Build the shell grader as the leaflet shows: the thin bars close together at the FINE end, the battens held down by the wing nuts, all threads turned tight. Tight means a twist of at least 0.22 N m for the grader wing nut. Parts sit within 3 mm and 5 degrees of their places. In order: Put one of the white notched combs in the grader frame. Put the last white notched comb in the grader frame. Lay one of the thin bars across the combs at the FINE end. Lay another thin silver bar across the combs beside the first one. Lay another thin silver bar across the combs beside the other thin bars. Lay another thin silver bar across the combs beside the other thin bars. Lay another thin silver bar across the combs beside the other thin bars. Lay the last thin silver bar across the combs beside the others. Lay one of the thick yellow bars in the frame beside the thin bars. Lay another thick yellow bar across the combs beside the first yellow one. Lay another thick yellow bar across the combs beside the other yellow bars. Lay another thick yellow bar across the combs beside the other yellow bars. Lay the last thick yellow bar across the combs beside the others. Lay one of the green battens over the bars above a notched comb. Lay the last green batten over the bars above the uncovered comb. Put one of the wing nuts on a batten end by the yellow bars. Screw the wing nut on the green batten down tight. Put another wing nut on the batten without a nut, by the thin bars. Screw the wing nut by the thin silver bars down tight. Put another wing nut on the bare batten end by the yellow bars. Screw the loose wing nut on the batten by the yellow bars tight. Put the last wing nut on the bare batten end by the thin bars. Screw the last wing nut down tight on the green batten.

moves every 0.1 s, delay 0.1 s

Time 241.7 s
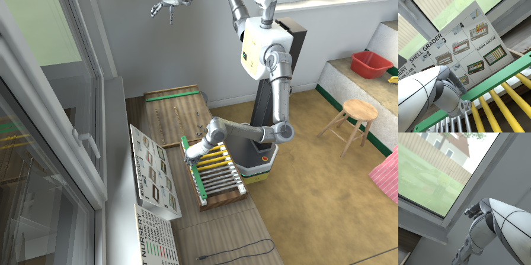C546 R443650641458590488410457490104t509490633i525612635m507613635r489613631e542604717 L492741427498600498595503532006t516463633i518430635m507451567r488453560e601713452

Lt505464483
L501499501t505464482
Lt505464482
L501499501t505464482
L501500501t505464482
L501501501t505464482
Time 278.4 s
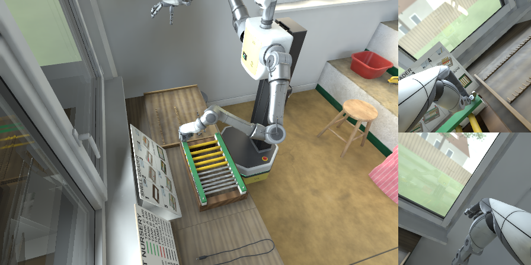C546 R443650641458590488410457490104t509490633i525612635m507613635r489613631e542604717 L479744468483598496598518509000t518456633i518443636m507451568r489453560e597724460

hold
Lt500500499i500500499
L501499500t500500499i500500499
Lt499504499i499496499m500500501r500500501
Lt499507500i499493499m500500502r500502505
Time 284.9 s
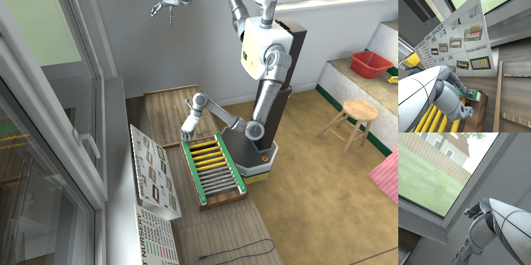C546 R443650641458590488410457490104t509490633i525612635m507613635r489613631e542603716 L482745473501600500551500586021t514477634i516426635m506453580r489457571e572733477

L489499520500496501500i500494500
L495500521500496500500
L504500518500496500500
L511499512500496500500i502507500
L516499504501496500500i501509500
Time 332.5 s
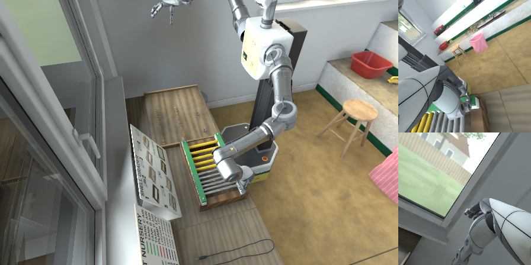C546 R443650641458590488410457490104t509490633i525612635m507613635r489613631e542603717 L552745397500600500421500439016t515470633i517423635m507453572r489456566e591671439

Lt499505501m500500506
Lt500496500i500501500m500500505r500500503
Lt501493500
hold
hold
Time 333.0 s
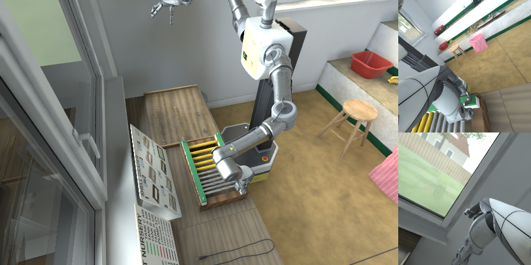C546 R443650641458590488410457490104t509490633i525612635m507613635r489613631e542603717 L552745397500600500421500439025t514478634i516421635m507453579r489456571e591671439

L500492501
L501485501i500501500m499500501
L501476502t500496500i500504500
L500472505t501493500i500508500e502482498
L493479520t501490500i500510500e504479498
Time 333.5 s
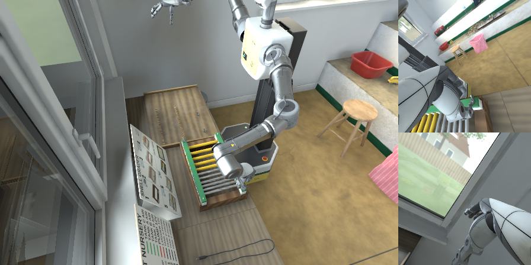C546 R443650641458590488410457490104t509490633i525612635m507613635r489613631e542604717 L551737397500600500421500439019t514474634i516424635m506453580r489456571e593666438

L486489538t500495500i500505500e508483498
L483496549t501490497i502510497m500500499r500500499
L482500553t500501500i500501500m500499500r500500501
L480501554t500499501i500502501r500500501
L480501554m500500501
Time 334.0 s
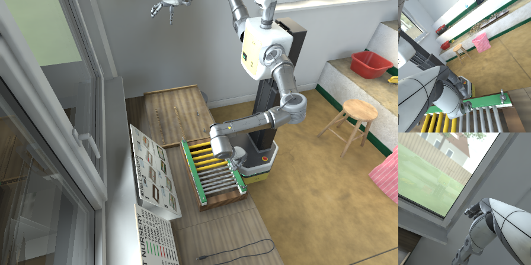C546 R443650641458590488410457490104t509490633i525612635m507613635r489613631e542604717 L543734422500600499421499439009t516468634i517432635m506453580r489456572e597660438

L480501554t501497500i500502500
L480502554t501484495i502516495m500500498r500500498
L480502554t500498500i499501500m501500500r500500499
L480501554i499497501m500500501e483506501
L480501554m500500501r500500501
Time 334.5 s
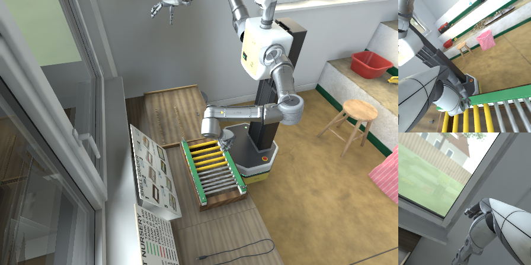C546 R443650641458590488410457490104t509490633i525612635m507613635r489613631e542604717 L533736450500600499421499439001t517462634i517437635m507453580r489456571e593662438

L479501554
L480502554
L480502553
L481502552501498500500
L482502547501495500500e473512507
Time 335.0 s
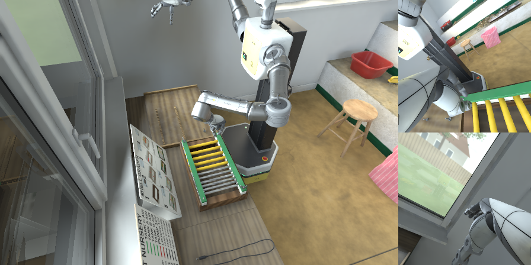C546 R443650641458590488410457490104t509490633i525612635m507613635r489613631e542604717 L523737478500600499421500438004t516464634i517435635m507453580r489456572e580668440

L488501531501490501500
L495501514501485501500
L501501500501481501500
L505501492501480501500e519499496
L506500488501481501500e521499496
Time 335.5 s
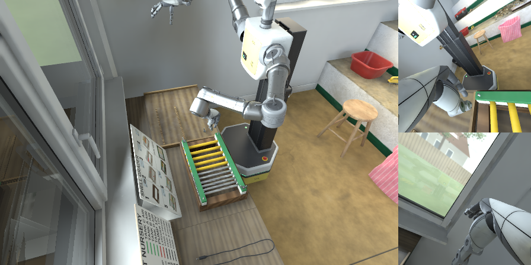C546 R443650641458590488410457490104t509490633i525612635m507613635r489613631e542604717 L520737486500600499438500422004t516464634i517435635m507453580r489456572e580669441

L505500488501481500500e521496496
L505500489501480500500
L505500489500480500500
L505500489500481501500
L505500489500481501500
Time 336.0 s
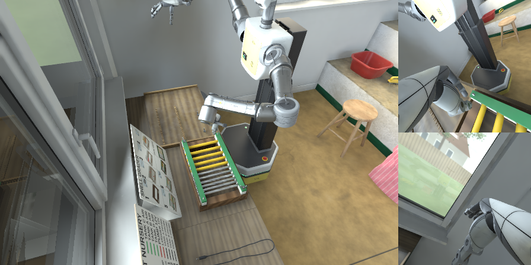C546 R443650641458590488410457490104t509490633i525612635m507613635r489613631e542604717 L522738479501600500470500405004t516464634i517435635m507453580r489456572e591666438

L506500489500481500500
L506500490500481500500
L504500490500481501500
L501500491500481501500
L497500493500481500500
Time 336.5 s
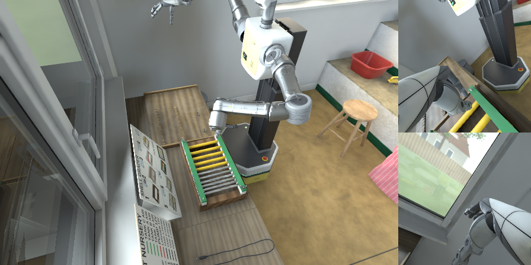C546 R443650641458590488410457490104t509490633i525612635m507613635r489613631e542604717 L524738473500600500509500400004t516464634i517435635m507453580r489456572e604659437

L493500496500481500500
L489501498500481501500
L486501500500480501500
L482500503500480501500e497498500
L477500505500481501500
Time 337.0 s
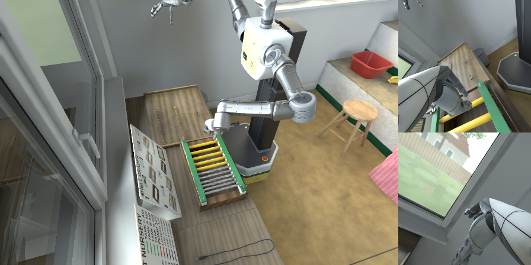C546 R443650641458590488410457490104t509490633i525612635m507613635r489613631e542604717 L517739472500600500544500410004t516464634i517435635m507453580r489456572e606658437

L472501507500481501500
L468502509500481500500
L463501512499481501500
L459501514499481501500
L455501517500481501500
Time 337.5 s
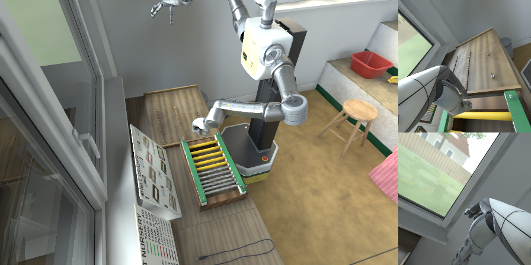C546 R443650641458590488410457490104t509490633i525612635m507613635r489613631e542604717 L499740477501600500572499431004t516464634i517435635m507453580r489456572e596664438

L452501519500480501500
L450501520499480501500
L452502521499481502500
L457502524499481502500
L465501527499480501500
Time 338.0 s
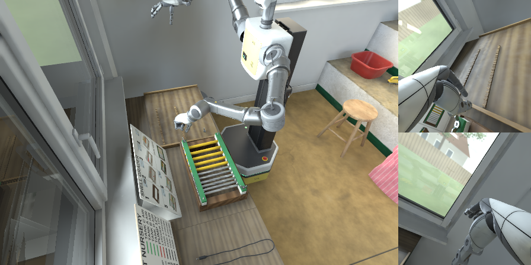C546 R443650641458590488410457490104t509490633i525612635m507613635r489613631e542604717 L474742488501600501592499460004t516464634i517435635m507453580r489456572e577678443

L475501531499480501500
L486502534498480501500
L502502539498481501500
L516501544499482501500
L529501544500484501500
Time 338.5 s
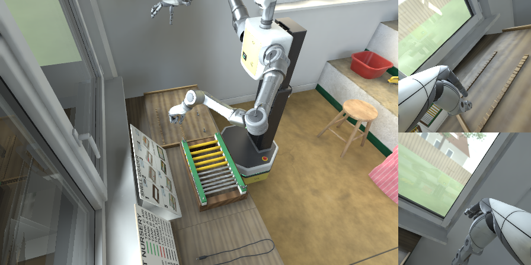C546 R443650641458590488410457490104t509490633i525612635m507613635r489613631e542604717 L471743507501600500600499495004t516464634i517435635m507453580r489456572e567694451

L538501542499487501500
L542502539499489500500e498523512
L543503538500489499500e496523514
L541505539500490499500e492526519
L537508539499491499500e488528523
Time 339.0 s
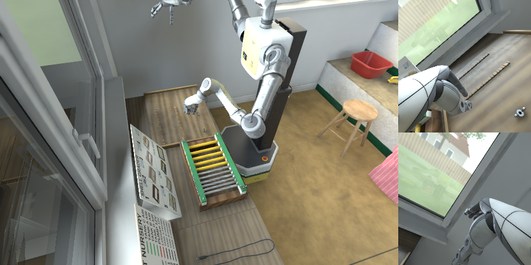C546 R443650641458590488410457490104t509490633i525612635m507613635r489613631e542604717 L492744528499600501599501517004t516464634i517435635m507453580r489456572e566707458

L527513534499493499500e485522522
L517518530499495499500e485520522
L507523525
L501524521500499499500
L499521516
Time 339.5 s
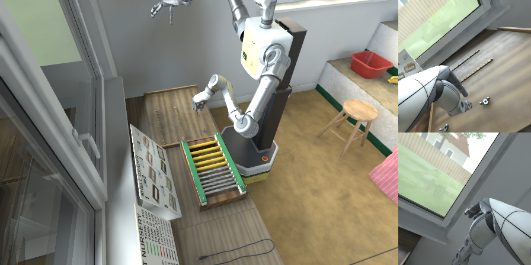C546 R443650642458590488410457490104t509490633i525612635m507613635r489613631e542604717 L500754543500600500597500525004t516464634i517435635m507453580r489456572e561719470

L499514511
L500507505
hold
hold
hold
hold
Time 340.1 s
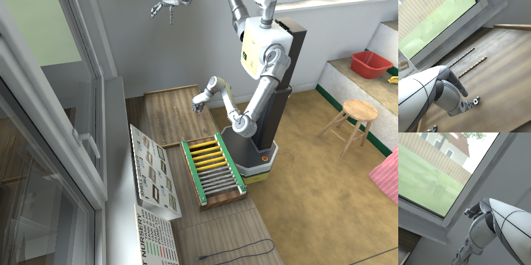C546 R443650642458590488410457490104t509490633i525612635m507613635r489613631e542604717 L499759546500600500597500525004t516464634i517435635m507453580r489456572e561722472

hold
L501500499
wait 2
L502499499
hold
L501500499
L502504499
L503508498
L503510498
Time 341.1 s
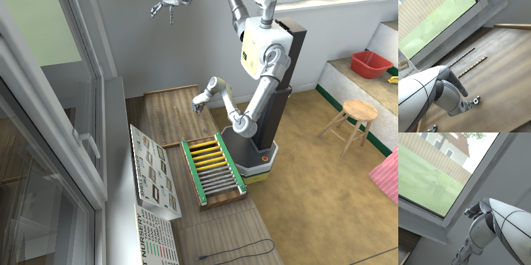C546 R443650642458590488410457490104t509490633i525612635m507613635r489613631e542604717 L500760545500600500597500525004t516464634i517435635m507453580r489456572e562722472

L502511499
L501511499e502501500
L501509500e501500499
L501504500
hold
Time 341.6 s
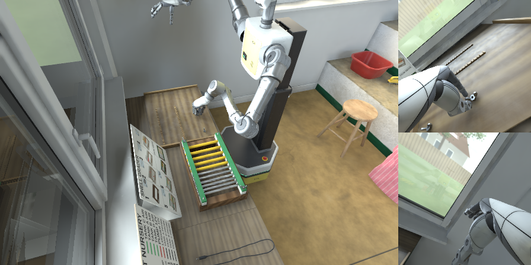C546 R443650642458590488410457490104t509490633i525612635m507613635r489613631e542604717 L500765545500600500597500525004t516464634i517435635m507453580r489456572e564723472

hold
L501500499t501496500i501503500
Lt501494500i501505500
hold
Lt501495500i500505500
Lt501495500i500505500
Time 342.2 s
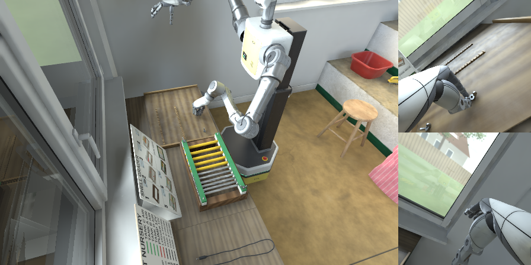C546 R443650642458590488410457490104t509490633i525612635m507613635r489613631e542604717 L500766545500600500597500525000t517459635i518439636m507453580r489456572e564723472

hold
Lt502485494i503515494m500500499r500500498
Lt503471485i506529484m500500496r500500497
Lt506460476i509539474r500500497
Lt505461477i508538475m500500497r500500497
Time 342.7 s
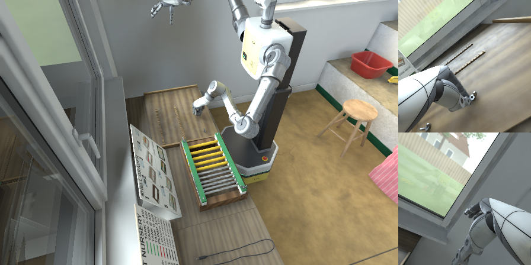C546 R443650642458590488410457490104t509490633i525612635m507613635r489613631e542604717 L500766545500600500597500525000t518456634i518443635m507453578r489456569e564723472

Lt505461477m500500497r500500497
Lt505461477m500500497r500500497
Lt505462478i509539475m500500497r500500497
Lt505462478m500500497r500499497
Lt505462478m500500497r500499497
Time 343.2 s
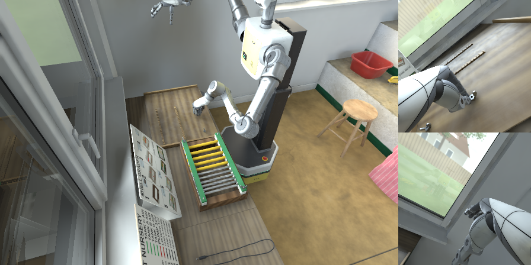C546 R443650642458590488410457490104t509490633i525612635m507613635r489613631e542604717 L500766545500600500597500525000t518455634i518442635m507453573r489456565e564723472

L501496500t505462478m500500497r500499497
L501491500t505462478m500500497r500499498
L502483499t505462478m500499497
L502475497t505462478r500499499
L503466494t505462478
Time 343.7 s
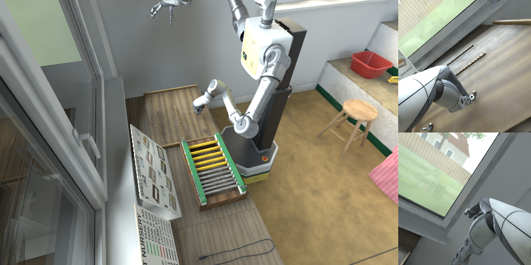C546 R443650642458590488410457490104t509490633i525612635m507613635r489613631e542604717 L500762545500600500597500525000t518455634i518442635m507452569r489455561e563722472

L505457491t505462478e489481490
L506453490t505462478e487477489
L506454490t505462478e488478491
L504462494t505462478e493496502
L503474496t505462478e503525519
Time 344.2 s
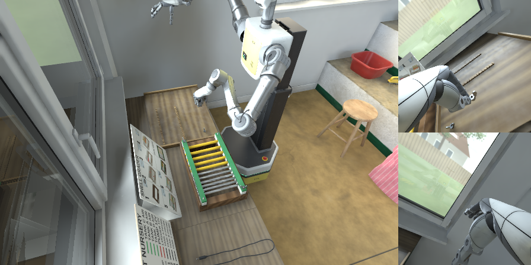C546 R443650642458590488410457490104t509490633i525612635m507613635r489613631e542604717 L502739540500600500597500525000t518455634i518442635m507452568r489454560e558714468

L503486496t505462478e509535524
Lt505462478e506520515
Lt505462478
Lt505462478
Lt505462478
